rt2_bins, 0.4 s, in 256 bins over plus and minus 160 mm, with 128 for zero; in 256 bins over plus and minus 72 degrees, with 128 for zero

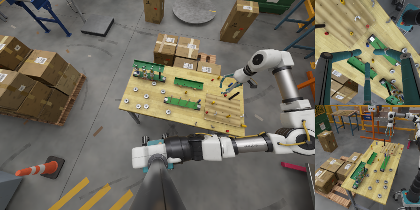R 357 -516 354, 3 9 -100, 13 99 9, 35, tips 0 -24 200, 21 12 200, -21 12 200. Base. Camera 40 -18 1047, 36 -4 -93, -13 -99 -1

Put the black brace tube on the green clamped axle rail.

0 129 99 108 140 127 116 204 128 128 128 128 128 128 128 128 128 128 128 128
